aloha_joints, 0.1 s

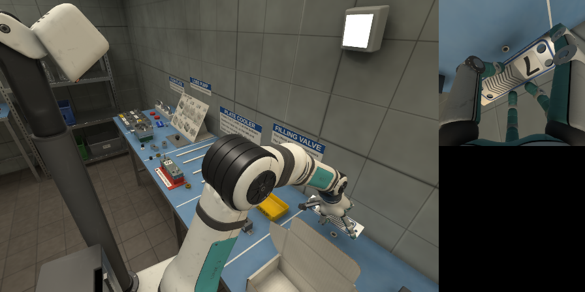R joints -8 17 107 0 27 0, 676 92 166, 49 7 -87, 86 14 49, 50, tips 0 -32 146, 89 -29 145, 18 28 146, -18 28 146, -90 -29 145. Torso joints 644. Base. Camera 47 -207 786, 39 77 -51, 89 -45 0
[-0.148, 0.293, 1.868, -0.008, 0.463, -0.005, 0.32, 0.000, -0.032, 0.146, 0.089, -0.029, 0.145, 0.018, 0.028, 0.146, -0.018, 0.028, 0.146, -0.090, -0.029, 0.145, 0.644, 0.000, 0.000, 0.000]

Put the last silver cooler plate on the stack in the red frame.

[-0.206, 0.211, 1.987, -0.009, 0.334, 0.055, 0.22, 0.000, -0.023, 0.143, 0.090, -0.029, 0.144, 0.016, 0.022, 0.144, -0.016, 0.022, 0.144, -0.089, -0.029, 0.145, 0.644, 0.000, 0.000, 0.000]
